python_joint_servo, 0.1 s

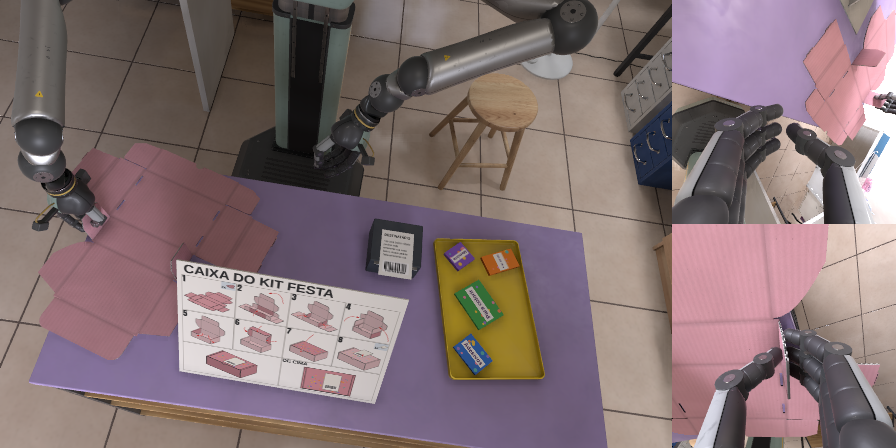R joints 91 33 -124 55 -60 21 -140, 651 -366 867, 1 4 -100, -21 -98 -4, 0, tips 0 -10 144, 23 8 146, 0 8 147, -23 7 147. L joints 101 60 -124 136 -35 -20 -92, 428 129 952, 30 -45 -84, 37 -76 54, 4, tips 0 12 145, 23 -10 147, 0 -10 146, -23 -10 147. Torso joints 787. Base. Camera 1058 173 1899, -45 1 -89, -17 98 10
right.servo_j([1.594, 0.569, -2.171, 0.968, -1.045, 0.361, -2.438])
right.gripper.move(0.000)
right.move_thumb(0.000, -0.010, 0.144)
right.move_index(0.023, 0.008, 0.146)
right.move_middle(0.000, 0.008, 0.147)
right.move_ring(-0.023, 0.007, 0.147)
left.servo_j([1.758, 1.052, -2.170, 2.373, -0.604, -0.352, -1.597])
left.gripper.move(0.004)
left.move_thumb(0.000, 0.012, 0.145)
left.move_index(0.023, -0.010, 0.147)
left.move_middle(0.000, -0.010, 0.146)
left.move_ring(-0.023, -0.010, 0.147)
torso.move(0.787)
base.move(0.000, 0.000, 0.000)

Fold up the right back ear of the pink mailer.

right.servo_j([1.594, 0.571, -2.171, 0.971, -1.045, 0.359, -2.437])
right.gripper.move(0.001)
right.move_thumb(0.000, -0.011, 0.144)
right.move_index(0.023, 0.009, 0.146)
right.move_middle(0.000, 0.009, 0.147)
right.move_ring(-0.023, 0.008, 0.147)
